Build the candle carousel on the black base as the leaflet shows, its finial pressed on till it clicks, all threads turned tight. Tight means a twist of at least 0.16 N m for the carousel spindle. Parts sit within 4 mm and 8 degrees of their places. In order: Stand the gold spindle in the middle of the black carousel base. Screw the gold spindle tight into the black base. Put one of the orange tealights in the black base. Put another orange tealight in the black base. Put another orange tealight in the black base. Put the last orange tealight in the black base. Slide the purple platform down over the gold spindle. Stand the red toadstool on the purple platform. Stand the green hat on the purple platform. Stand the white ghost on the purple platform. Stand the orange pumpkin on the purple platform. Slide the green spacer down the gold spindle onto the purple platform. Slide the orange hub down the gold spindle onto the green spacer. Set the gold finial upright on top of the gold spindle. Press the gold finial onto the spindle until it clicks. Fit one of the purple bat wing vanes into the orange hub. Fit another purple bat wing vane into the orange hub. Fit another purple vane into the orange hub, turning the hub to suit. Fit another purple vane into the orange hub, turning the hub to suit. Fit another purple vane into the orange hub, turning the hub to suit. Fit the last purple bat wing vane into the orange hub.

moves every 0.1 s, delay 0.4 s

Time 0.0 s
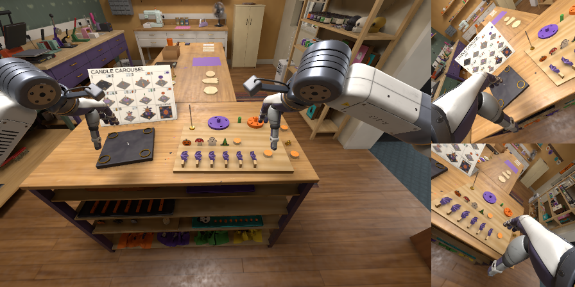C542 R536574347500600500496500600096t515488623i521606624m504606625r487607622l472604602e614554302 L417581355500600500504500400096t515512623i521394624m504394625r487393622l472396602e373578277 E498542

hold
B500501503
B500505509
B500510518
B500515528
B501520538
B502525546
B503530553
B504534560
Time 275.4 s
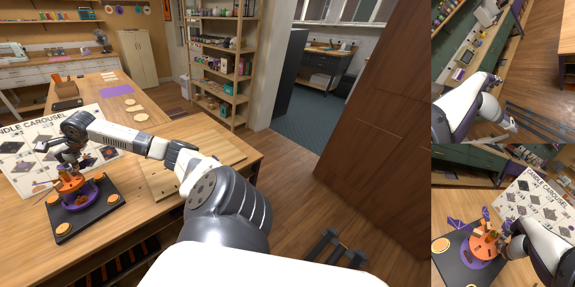C537 R368616363496599487405500530000t515536624i516556626m506545563r490543556l478541551e472593358 L362582175500600500599500484096t515512623i521394624m504394625r487393622l472396602e430580116 E419537

Re495513490
hold
hold
Re499503497
hold
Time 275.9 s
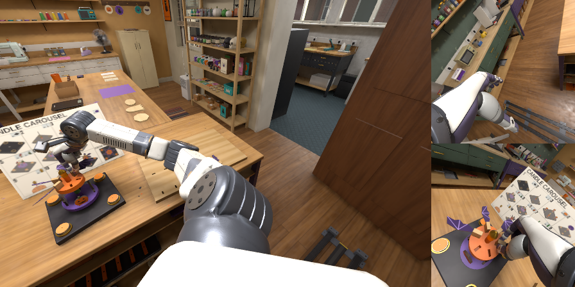C537 R368616363496599487405500530000t515536624i516556626m506545563r490543556l478541551e471596356 L362582175500600500599500484096t515512623i521394624m504394625r487393622l472396602e430580116 E419537

hold
hold
Rt502509497i502491497
Rt500503499i500497499
Rt500499500i500501500
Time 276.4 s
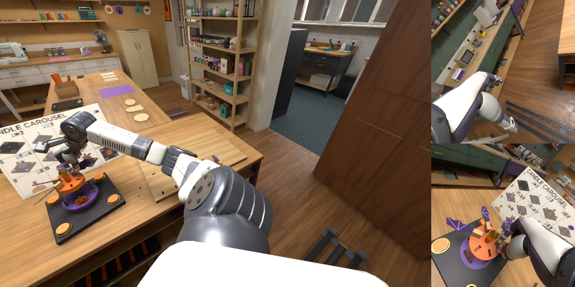C537 R368616363496599487405500531000t515536624i516556626m506545563r490543556l478541551e470598354 L362583175500600500599500484096t515512623i521394624m504394625r487393622l472396602e430580116 E419537

Rt500497500i499503500
Rt500495500i499506500m500500501r500500501
Rt500494500i499507499m500501503r500499502l500499504
Rt500497500i499505500m500498507r500498506l500499503
Ri500502500m500499504r500499504l501498506
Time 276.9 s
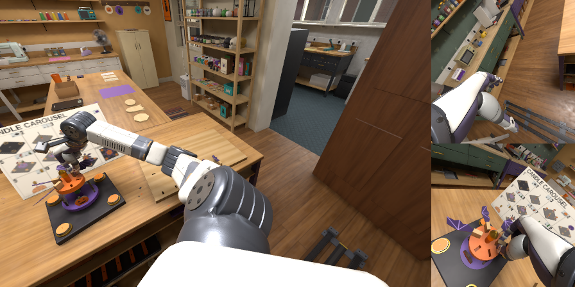C537 R368616363496599487405500530001t515535624i516557626m506545563r490543556l478541551e470597354 L362583175500600500599500484096t515512623i521394624m504394625r487393622l472396602e430580116 E419537

R500498500t500501500m500497505l501499504
R501488500m500499504r501498503l500500503
R503480502r501498503l500500502
R513480505500499500500r500499503
R526487509m500501502r500501503l501499502
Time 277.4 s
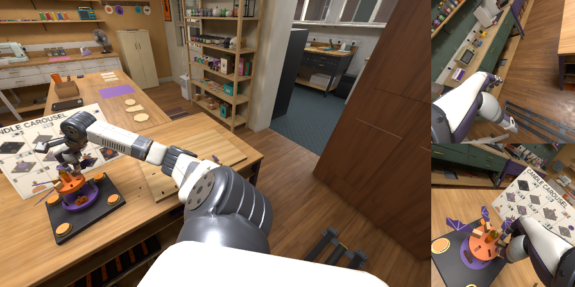C537 R368616363496599487405500530009t515530624i515564626m506544569r490541561l478539556e470597354 L362583175500600500599500484096t515512623i521394624m504394625r487393622l472396602e430580116 E419537

R543496514500497500500r500500502l501500501
R555502517499495500500r500501501
R562505519499492500500
R562505518499490500500
R562505518500487500500e562492508
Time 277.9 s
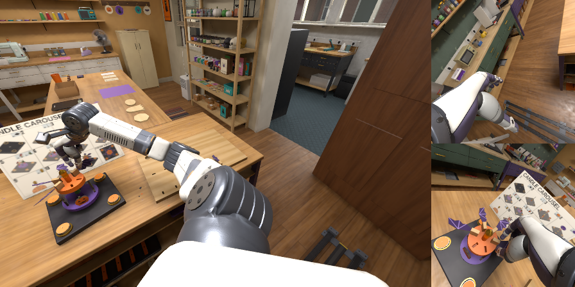C537 R376609366496599488404500529008t515530624i515564626m507543573r490540565l479539559e479595359 L363583175500600500599500484096t515512623i521394624m504394625r487393622l472396602e430580117 E419537

R562506518500485501500e554502499
R562508518499484500500e545513490
R562510519499484500500
R562513519499483500500
R562516519500482500500
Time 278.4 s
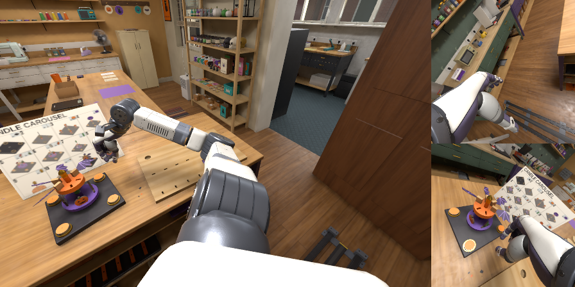C537 R406611375497599487401499513008t515530624i515564626m507543574r490540566l479539560e510593365 L362583175500600500599500484096t515512623i521394624m504394625r487393622l472396602e430580116 E419537

R561519518500482500500
R560521518499483500500
R559523518499484500500
R559524518500486500500
R559525518500488499500
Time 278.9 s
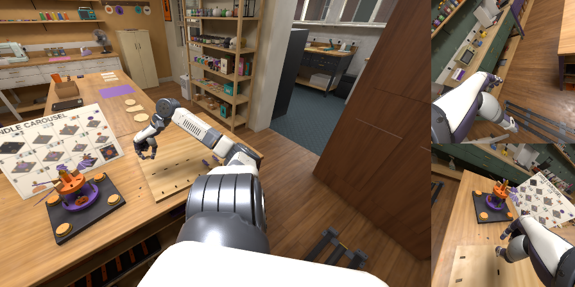C537 R438617384499599486401497484008t515530624i515564626m507543574r490540566l479539560e526602357 L362583175500600500599500484096t515512623i521394624m504394625r487393622l472396602e430580116 E419537

R560526517499489499500e526491495
R559527517499491500500e530483497
R557526517500493500500e527482497
R550522515e518489496
R539521511500498499500e510496496
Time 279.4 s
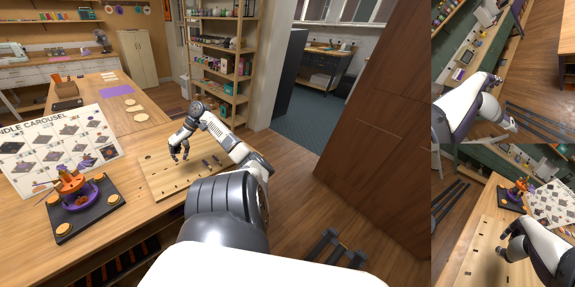C537 R468628393502599486409496460008t515530624i515564626m507543574r490540566l479539560e537603351 L362583175500600500599500484096t515512623i521394624m504394625r487393622l472396602e430580116 E419537

R523523505500499499500e504502497
R509525501
R501521499
R500515499
hold
